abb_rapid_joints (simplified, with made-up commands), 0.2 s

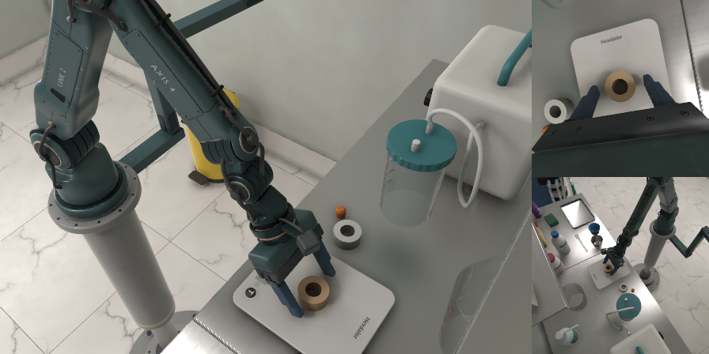R joints -14 28 126 7 -2 -167, 458 79 43, 49 0 -87, 0 -100 0, 78. Camera 663 -229 706, -46 50 -73, 78 62 -6
MoveAbsJ [-13.8,27.7,126.3,6.6,-2.4,-167.2], v10, fine, tool0;
g_MoveTo 78.2;

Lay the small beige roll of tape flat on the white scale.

MoveAbsJ [-14.0,25.0,126.7,6.7,-0.2,-167.3], v80, fine, tool0;
